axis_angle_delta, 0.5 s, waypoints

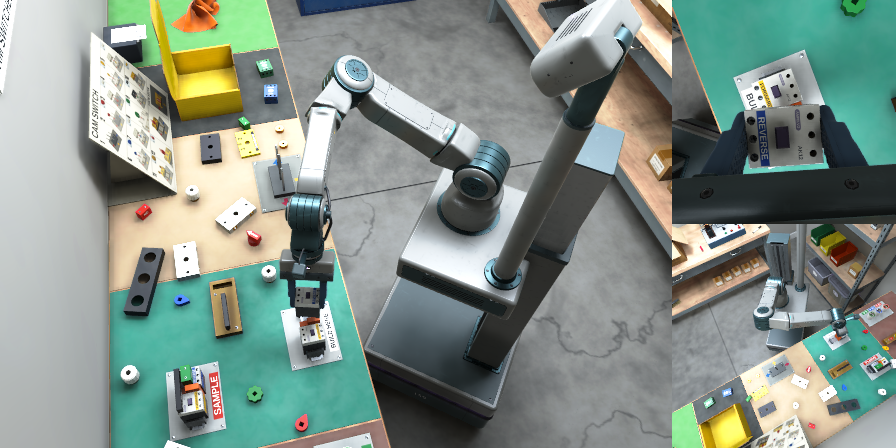R 292 462 164, -16 37 -92, 92 39 0, 52. Base. Camera -8 943 1263, 25 -52 -82, -90 -44 0

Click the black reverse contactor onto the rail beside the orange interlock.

position: 2.0 -2.3 -3.0; rotation: 0.00 0.01 1.00 16.5; gripper: 4.2
base: 0.0 0.0 0.0
